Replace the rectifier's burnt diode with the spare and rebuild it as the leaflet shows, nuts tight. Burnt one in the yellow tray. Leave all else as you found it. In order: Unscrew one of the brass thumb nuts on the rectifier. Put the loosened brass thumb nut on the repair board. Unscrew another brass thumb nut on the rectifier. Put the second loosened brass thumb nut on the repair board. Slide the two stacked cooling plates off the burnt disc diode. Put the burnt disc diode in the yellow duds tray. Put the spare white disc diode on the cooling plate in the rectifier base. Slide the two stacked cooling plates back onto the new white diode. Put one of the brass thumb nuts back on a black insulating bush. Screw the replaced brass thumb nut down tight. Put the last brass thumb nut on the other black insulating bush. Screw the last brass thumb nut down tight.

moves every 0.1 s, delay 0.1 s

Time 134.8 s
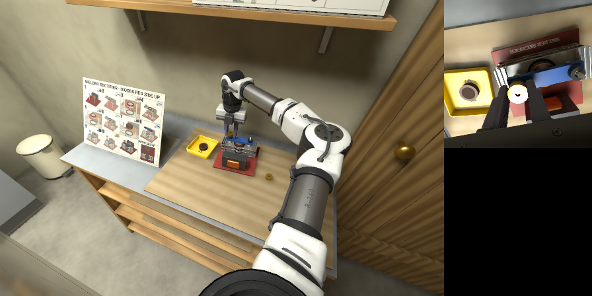C544 R512629401500600500591500458025e556571323 E523544

R500500500499564500500
R500500500499564500500
R500500500500564500500
R500500500500564500500
R500500500500563500500
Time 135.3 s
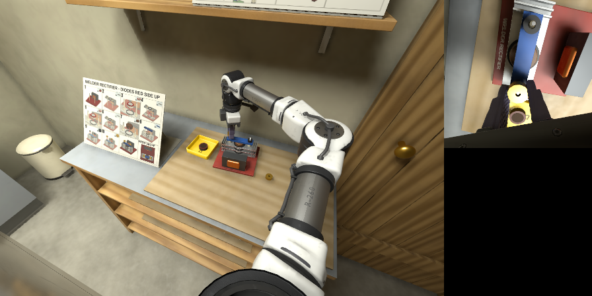C544 R512629401500600500501500400025e555569322 E523544

R500500500499563500500
R500500500499564500500
R500500500500564500500e500499500
R500500500500564500500
R500500500500564501500
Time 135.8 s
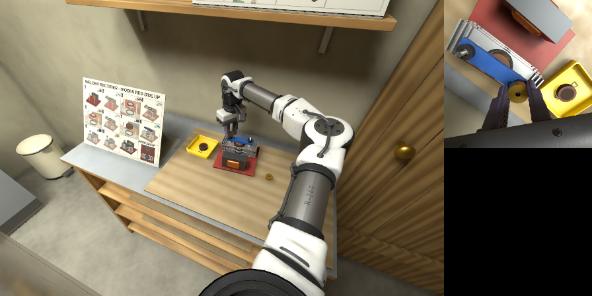C544 R512629401500600500411501455025e555567322 E523544

R500500500500564501500
R500500500500564501500
R500500500499564501500
R500500500500564501500
R500500500500564501500
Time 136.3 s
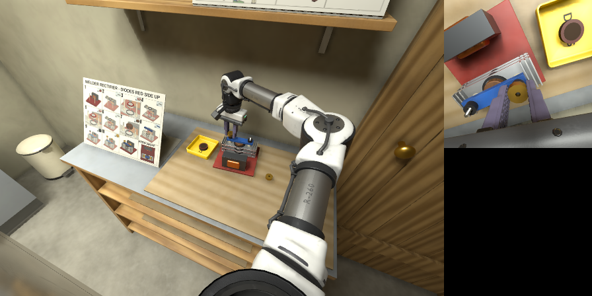C544 R512630401500600500420500560025e555565322 E523544

R501500500500563500500
R501500500500563500500
R501500500500562501500
R500499500500556501500
R500499500500545500510
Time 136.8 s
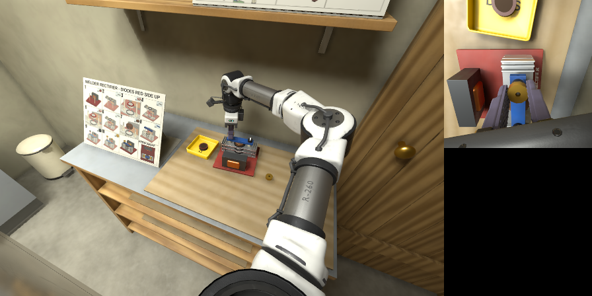C544 R512630401500600500517500599025e554561322 E523544

R500499500500527500509
hold
hold
R500500500500497500500
R500501500500483500500
